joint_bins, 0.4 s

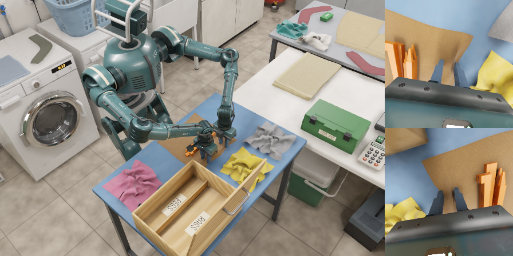R joints 84 10 -110 77 89 -67 -20, 478 -10 813, 1 1 -100, -100 3 -1, 26. L joints 81 28 -106 87 83 -69 -30, 485 123 813, 1 -1 -100, 100 -1 1, 25. Torso joints 399. Base. Camera 1140 -798 2084, -48 51 -72, 75 66 -4

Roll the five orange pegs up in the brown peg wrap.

128 128 128 131 128 127 131 35 128 129 128 132 127 127 129 34 128 128 128 128
